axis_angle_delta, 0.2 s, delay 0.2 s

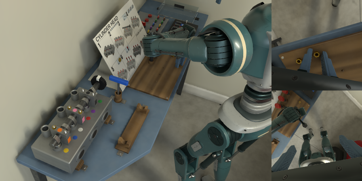R 342 -86 416, 0 0 -100, 0 -100 0, 110. L 428 26 12, 0 0 -100, -18 98 0, 23. Base. Camera -415 815 942, 59 -37 -72, -47 -88 7

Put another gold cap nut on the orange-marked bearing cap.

left gripper: 0.0
base: 0.0 0.0 0.0
